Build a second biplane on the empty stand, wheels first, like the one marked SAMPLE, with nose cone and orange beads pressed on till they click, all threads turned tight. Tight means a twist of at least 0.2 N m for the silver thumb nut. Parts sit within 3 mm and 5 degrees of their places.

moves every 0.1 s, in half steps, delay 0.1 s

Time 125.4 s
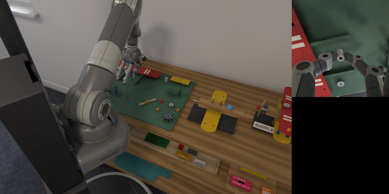C542 R477700530496600496435494425010t500483676i530606671m500516678r470602673e482570454

Ri500496502r500498501
Ri500496502r500499500
hold
R502500498i500496502r500499500
R510498492500506500500r500498501
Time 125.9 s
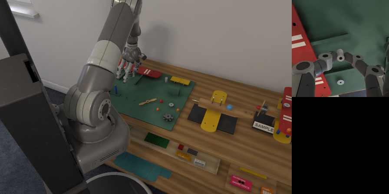C542 R477698530496600495434494425010t500483676i530600674m500516678r470597676e482569454

R521492485500512500500
R537486472500518500500
R554482461500526500500
R566478451500534500500
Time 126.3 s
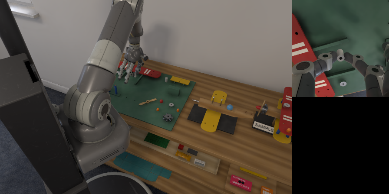C542 R481697526496600496428494431010t500483676i530597676m500516678r470595676e484566451

R575474446498540500500
R579474442498542502500
R579474442500540502500
R579474442500540500500e516466459
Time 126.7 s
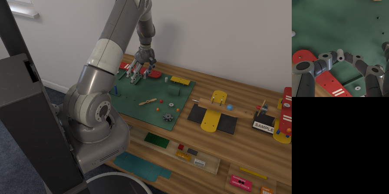C542 R497691514494600497411494455010t500483676i530597676m500516678r470595676e490558442

R577474444498540500500
R577476444498540500500
R581476442500542500500
R579474442500542500500
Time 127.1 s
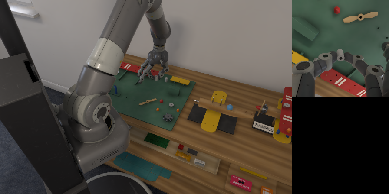C542 R515686502494600499401494484010t500483676i530597676m500516678r470595676e494551433

R577474442498540500500
R579476444498540500500
R579478444500540500500
R579476442500540500500
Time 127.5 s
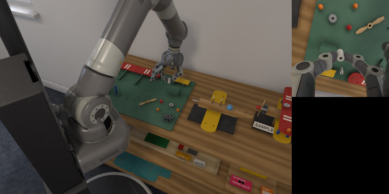C542 R532680489494600501402493517010t500483676i530597676m500516678r470595676e498546424

R579476442500540500500e509492474
R579478444500540500500
R579478444498542500500
R579478442498542500500
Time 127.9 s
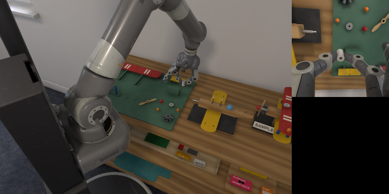C542 R550675476494600504412493547010t500483676i530597676m500516678r470595676e501544417

R577480442500540500500
R579480442500540500500
R581482442500542500500
R579484442500542498500
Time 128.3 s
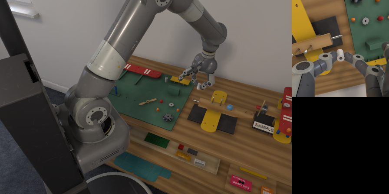C542 R568670463495600505431493572010t500483676i530597676m500516678r470595676e505545412

R577488442500540498500
R569492449500536500500
R558498457500530500500
R542502470500522498500
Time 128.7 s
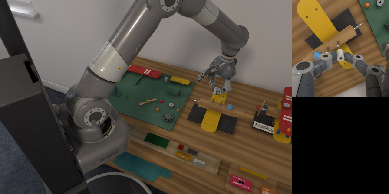C542 R583667451497600506454493589010t500483676i530597676m500516678r470595676e511547409

R525502481500514498500
R512500493
R504500498
hold
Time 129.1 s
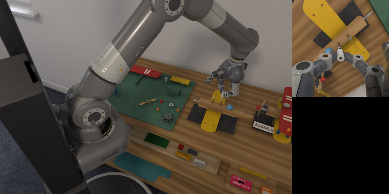C542 R591667446498600507468493594010t500483676i530597676m500516678r470595676e513549408

hold
R498504500
R500510500
R500516500
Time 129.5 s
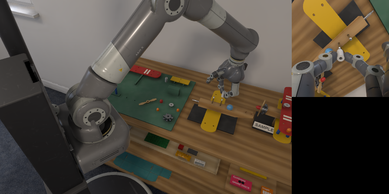C542 R591668445499600507467493594010t500483676i530597676m500516678r470595676e513549408

R500518500e504508510
R500516500
R500512502
R500508500
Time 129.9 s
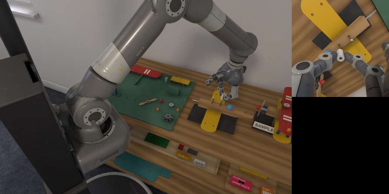C542 R591672446499600507467493594010t500483676i530597676m500516678r470595676e514551409

R500506500
hold
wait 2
R500500500
R500502500
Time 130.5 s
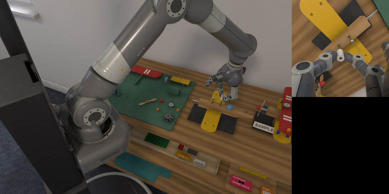C542 R591673446499600507467493594010t500483676i530597676m500516678r470595676e515551409

R500504500
R500504500
R500504500
R500506500
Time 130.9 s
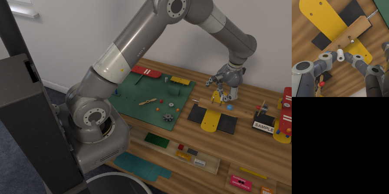C542 R591674446499600507467493594010t500483676i530597676m500516678r470595676e515551410

R500506500
R500504500
hold
hold
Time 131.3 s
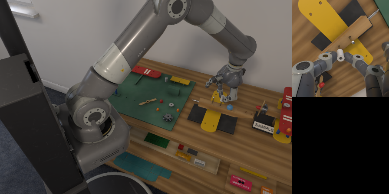C542 R591675446499600507467493594010t500483676i530597676m500516678r470595676e515552410

R500500500
R500502500
R500506500
R500510500
R500516500
R500520500
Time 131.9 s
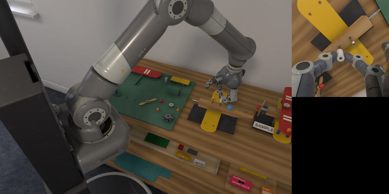C542 R591676446499600507467493594010t500483676i530597676m500516678r470595676e516553410

R500522500
R500522500
R500518500
R500514498
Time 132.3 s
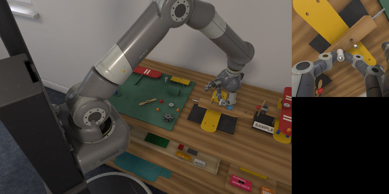C542 R591682446499600507468493594010t500483676i530597676m500516678r470595676e518555411

R500510498
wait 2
Rt500507497i500499500m500489496
Rt500502499m500496499
Rt500499500i500501500m500501500
Rt500498500i500501500m500502500
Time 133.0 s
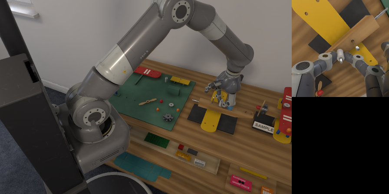C542 R591683446499600507467493594010t500482676i530596676m500516678r470595676e518556411

Rt500497500m500503500
Rt500496500m500504500
Rt500494500i500513492m500505500r500514492
Ri500520487r500517491
Ri500520487r500519489
Ri500516489r500515489
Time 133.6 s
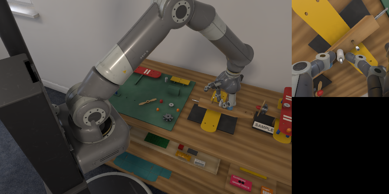C542 R591683446499600507467493594022t500476676i530606670m500522678r470605671e518556411

Ri500510492r500512490
R500496500i500506495r500509492
R500490500r500510492
R498478502500502502500i500502498r500508493
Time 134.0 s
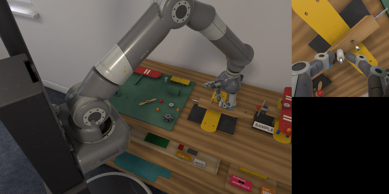C542 R591683446499600507467493594025t500475676i530623659m500523678r470618663e518555411

R496464504r500505496
R487454515500502500500
R474452531500506500500t500499500m500502500
R462462550498510500500
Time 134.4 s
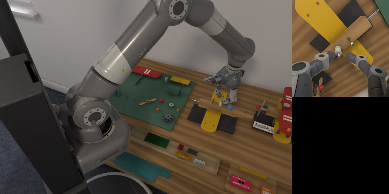C542 R591677446498600507469493595025t500475676i530624657m500523678r470625657e515552410

R451474564498512500500r500502498
R442488575500514500500t500499500
R440500581500514500500
R440510581500514502500e468502544
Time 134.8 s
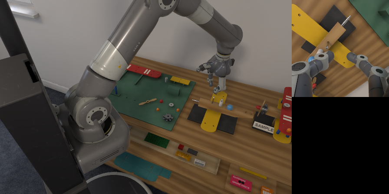C542 R580669461499600507478493597028t500474676i530624657m500525678r470623659e507548415

R438514581500514502500
R438518581500514500500
R440520579500514500500
R440524579500514500500
